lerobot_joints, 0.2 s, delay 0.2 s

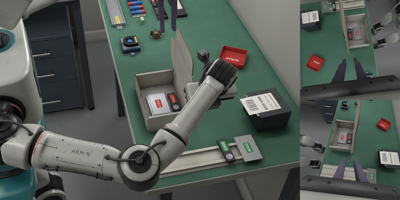R joints 84 33 -69 70 -81 87 -47, 580 -136 170, 4 44 -90, 99 -11 -1, 30. L joints 91 24 -63 42 -97 106 -75, 617 235 201, -3 -22 -97, -100 8 1, 30. Torso joints 383. Base. Camera 179 -897 1061, 22 67 -71, 95 -31 0
{"right_j1.pos": 83.6, "right_j2.pos": 33.5, "right_j3.pos": -69.2, "right_j4.pos": 70.2, "right_j5.pos": -81.3, "right_j6.pos": 87.4, "right_j7.pos": -47.0, "right_grip.pos": 23, "left_j1.pos": 90.5, "left_j2.pos": 23.7, "left_j3.pos": -63.4, "left_j4.pos": 42.0, "left_j5.pos": -96.8, "left_j6.pos": 105.6, "left_j7.pos": -75.5, "left_grip.pos": 24, "t1.pos": 383.4, "forward.pos": 0.0, "left.pos": 0.0, "turn_left.pos": 0.0}

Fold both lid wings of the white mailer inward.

{"right_j1.pos": 83.8, "right_j2.pos": 32.8, "right_j3.pos": -69.3, "right_j4.pos": 68.9, "right_j5.pos": -81.5, "right_j6.pos": 87.3, "right_j7.pos": -48.3, "right_grip.pos": 23, "left_j1.pos": 90.9, "left_j2.pos": 23.0, "left_j3.pos": -63.5, "left_j4.pos": 40.5, "left_j5.pos": -97.1, "left_j6.pos": 105.3, "left_j7.pos": -77.0, "left_grip.pos": 24, "t1.pos": 383.4, "forward.pos": -0.3, "left.pos": 0.0, "turn_left.pos": 0.0}
